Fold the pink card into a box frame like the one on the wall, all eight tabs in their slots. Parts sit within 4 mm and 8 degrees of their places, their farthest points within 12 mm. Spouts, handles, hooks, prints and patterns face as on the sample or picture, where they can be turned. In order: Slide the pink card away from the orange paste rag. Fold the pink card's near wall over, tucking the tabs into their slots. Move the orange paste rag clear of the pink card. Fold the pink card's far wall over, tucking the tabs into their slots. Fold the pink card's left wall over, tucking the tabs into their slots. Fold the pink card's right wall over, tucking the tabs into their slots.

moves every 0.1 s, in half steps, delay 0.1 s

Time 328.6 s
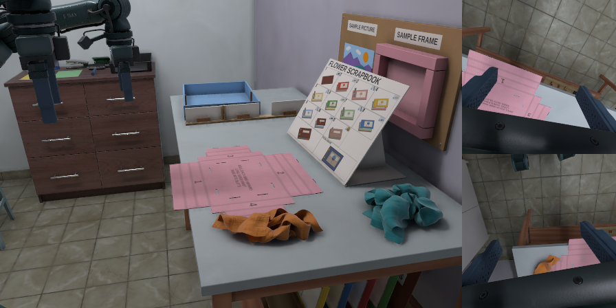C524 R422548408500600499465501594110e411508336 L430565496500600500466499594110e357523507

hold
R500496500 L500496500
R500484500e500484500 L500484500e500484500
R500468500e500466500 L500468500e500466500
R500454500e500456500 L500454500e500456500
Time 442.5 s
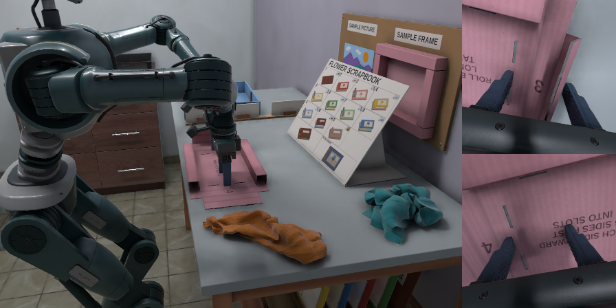C524 R494624488501600499481501598069e490539420 L482623542501600491485509599069e439535600

L505482480459500494500
L505478480463500495500
L505476477465500497500
L505476477467500497500
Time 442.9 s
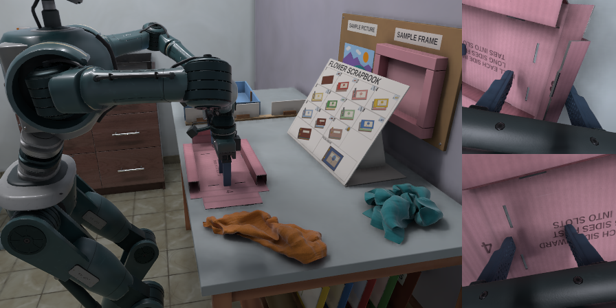C524 R494624488501600499481501598069e490540420 L483619538506592460486540590070e429541609

L505478477470502496500
L504486482476502496500
L503494489483500498483
L501504499500500500500
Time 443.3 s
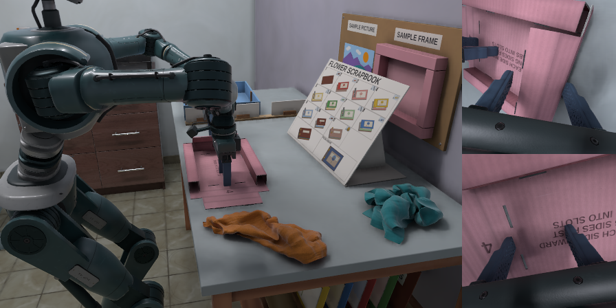C524 R494624488501600499481501598069e490540420 L484614534509580441488559580070e424546612

L502510507514500502500
L503506503
L503504500504500501500
hold
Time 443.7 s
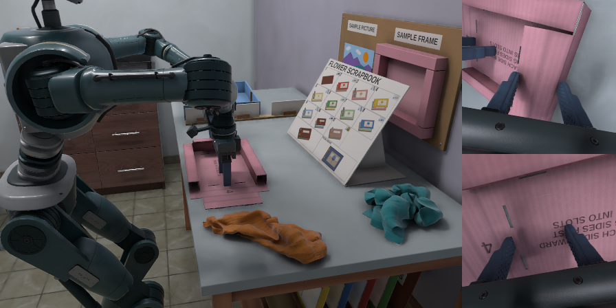C524 R494624488501600499481501598069e490540420 L484615534509583444488556582053e425545611

hold
hold
hold
L501512501514500502492
L500522506528500505489e532468478
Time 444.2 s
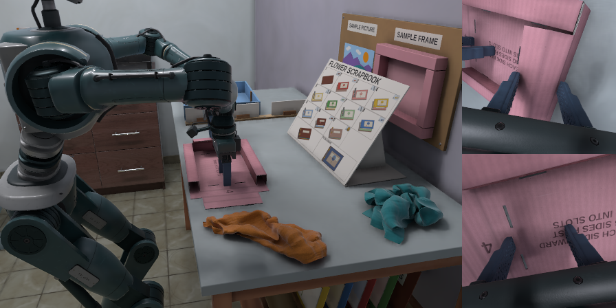C524 R494624488501600499481501598069e490540420 L484615534509583445488556582053e425545611

Re502508504 L499522510533500506500
L499520513534500508500
L499518513534500505497
L498514514531500505500
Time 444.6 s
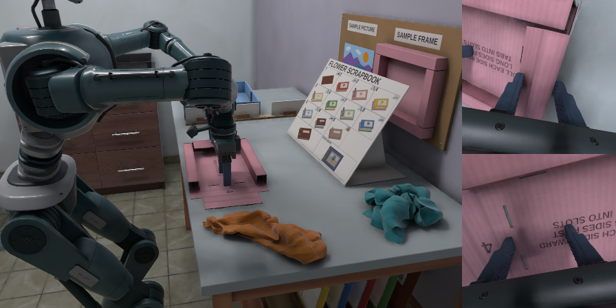C524 R494624488501600499481501598069e490539420 L483618536505594466486535593042e432538606

L500506511518500504500
hold
hold
L503502500500500500490
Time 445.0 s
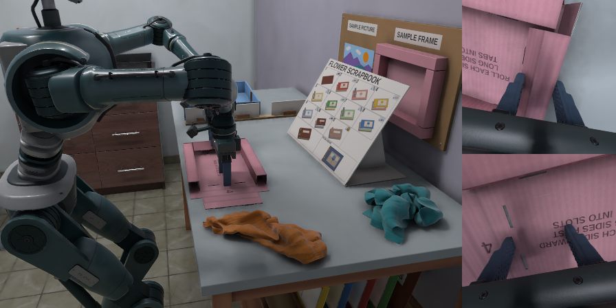C524 R494624488501600499481501598069e490539420 L482620539503598480485521597039e436534602

L503502500500500500490
L503504497500500500494
hold
hold
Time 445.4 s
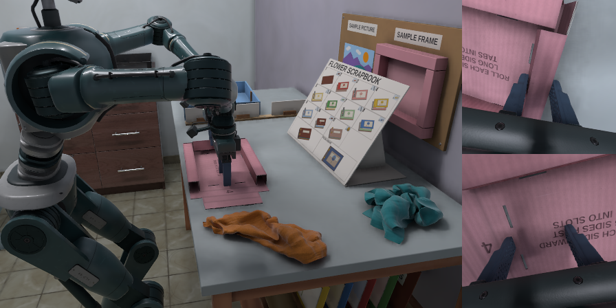C524 R494624488501600499481501598069e490539420 L483620539503598480485520597030e436534602

hold
hold
hold
L503504500501500501500
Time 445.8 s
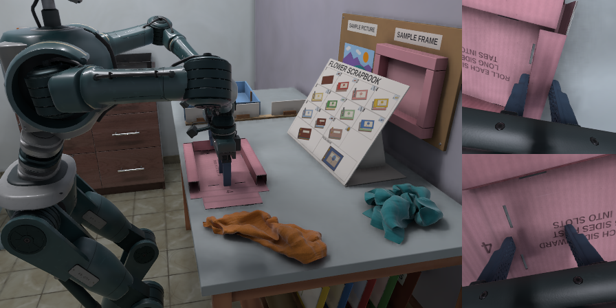C524 R494624488501600499481501598069e490539420 L483620538503598480485520597028e437534602

L505506491510500501500
L505508483520500502500
L507514479524500504500
L507522479523500505500
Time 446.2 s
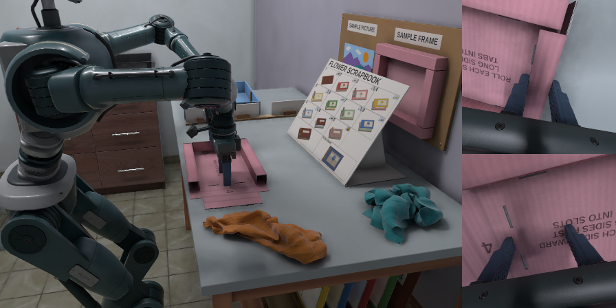C524 R494624488501600499481501598069e490539420 L483620537502599488485513598029e440533598

L505532486514500502500
L505540486503500500500
L503540491499500501500
L501538499500500503500
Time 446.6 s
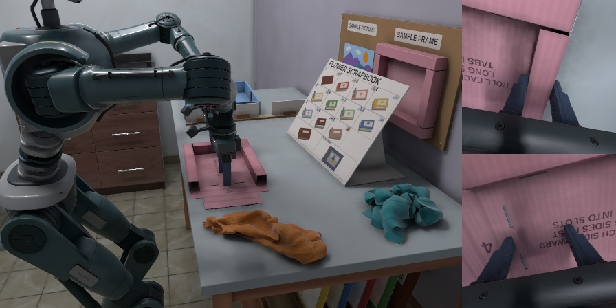C524 R494624488501600499481501598069e490539420 L483623536500600503484497599030e447532590

hold
L500524497499500501506
hold
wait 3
R500504497 L500512497497500500500
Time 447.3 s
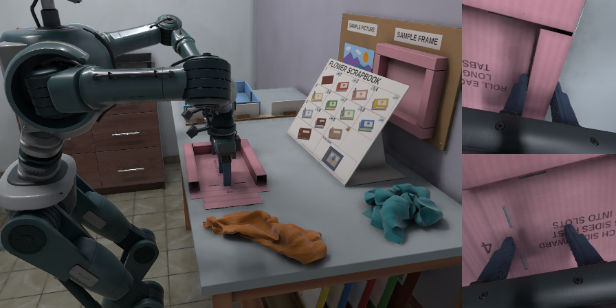C524 R494624488501600499481501598069e490539420 L483625536500600503484497599030e447533589

R500486494 L500506497494500500500
R502470477501502501500 L500508500494500500500
R507464457504502501500 L500514500
R512478429504502501500 L500520500
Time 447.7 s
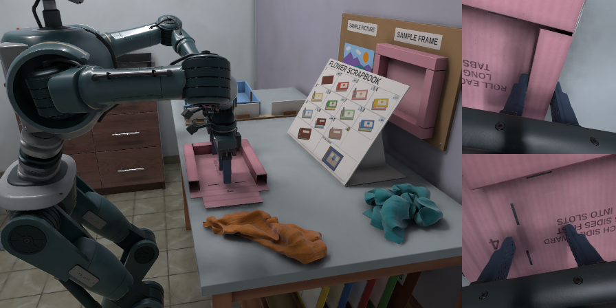C524 R494620484500600500482500598069e489537417 L483625536500600501485499599029e447533590

R518492412504502501500 L500524500
R519500405503502500500
R518504409503502500500e456498419 L499524501
R515514429504502501500
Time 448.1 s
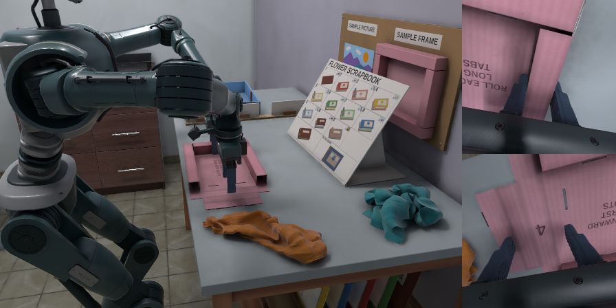C524 R498618465500600503484497599069e482537398 L483625536500600501485499599029e447533590

R510522454
R506528476
R504530493500500500500
R503524500
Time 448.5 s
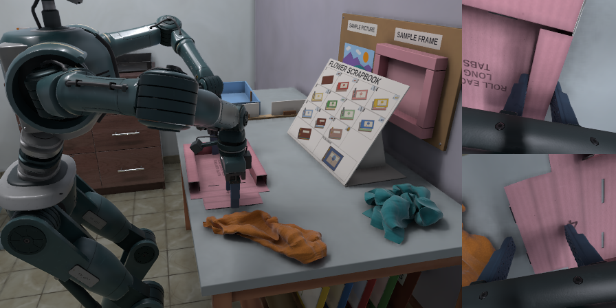C524 R499623456499600505484495599069e476538389 L483625536500600501485499599029e447533591

R501516501
hold
R501510501
hold
